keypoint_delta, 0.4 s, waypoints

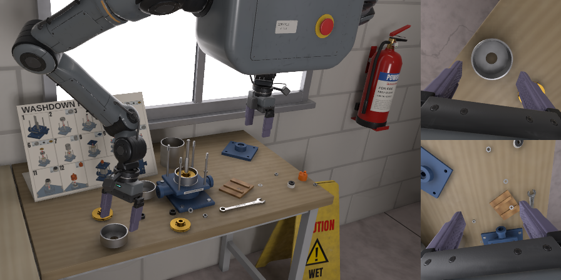R 213 584 1381, 1 100 0, 48 0 -88, 94. L -191 732 999, -11 98 -18, -86 0 52, 94. Base. Camera 1570, 4 42 91, 100 -9 0

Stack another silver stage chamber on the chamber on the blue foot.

R500500500 L497522496501499499501499499 B500500500
